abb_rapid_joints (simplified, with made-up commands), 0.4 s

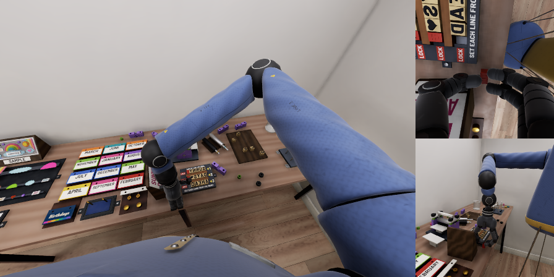R joints 91 -12 -112 122 -71 -11 18, 349 208 42, 1 0 -100, -91 -41 -1, 8, tips 0 -17 158, 15 13 160, -15 13 160. Torso joints 809. Base. Camera 135 13 756, 66 12 -75, 18 -98 0
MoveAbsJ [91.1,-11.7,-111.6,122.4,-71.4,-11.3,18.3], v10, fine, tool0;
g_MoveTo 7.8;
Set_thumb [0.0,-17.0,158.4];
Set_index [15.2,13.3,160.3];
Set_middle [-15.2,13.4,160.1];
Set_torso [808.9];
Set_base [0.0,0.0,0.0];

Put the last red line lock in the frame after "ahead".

MoveAbsJ [98.0,-11.0,-110.2,124.4,-68.4,-5.6,3.1], v150, fine, tool0;
g_MoveTo 0.0;
Set_thumb [0.0,-13.0,156.4];
Set_index [15.2,9.3,158.3];
Set_middle [-15.2,11.2,159.3];
